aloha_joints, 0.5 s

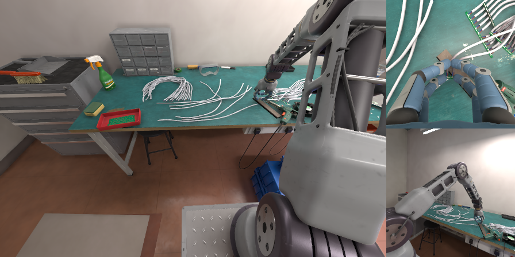R joints 21 45 86 -7 27 92, 992 -272 801, 33 -18 -93, -31 -95 7, 0, tips 18 -6 145, 18 8 144, -18 13 147, -18 -17 147. Torso joints 303. Base. Camera 321 186 1272, 66 -3 -75, -5 -100 0
[0.363, 0.791, 1.506, -0.119, 0.463, 1.611, 0.00, 0.018, -0.006, 0.145, 0.018, 0.008, 0.144, -0.018, 0.013, 0.147, -0.018, -0.017, 0.147, 0.303, 0.000, 0.000, 0.000]

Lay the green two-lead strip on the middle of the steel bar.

[0.347, 0.799, 1.508, -0.200, 0.462, 1.686, 0.00, 0.018, -0.003, 0.143, 0.018, 0.003, 0.142, -0.018, -0.001, 0.141, -0.018, -0.003, 0.142, 0.303, 0.000, 0.000, 0.000]
